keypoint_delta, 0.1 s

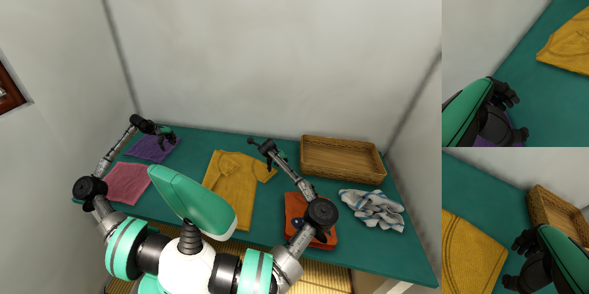R 235 785 813, 1 100 0, 69 -1 72, 44, tips 15 17 125, 21 76 126, 4 76 126, -13 77 122, -28 79 109. L -292 688 882, 1 100 1, -61 1 -79, 44, tips 15 -17 125, 21 -76 125, 4 -76 125, -13 -76 121, -28 -79 109. Base. Camera 1651, -2 62 78, 100 4 0

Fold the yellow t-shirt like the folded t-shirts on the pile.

R502515503496500501507498502t500500500r500500500l500500500 L500500500497500497503500504t500500500i500500500m500500500r500500500l500500500
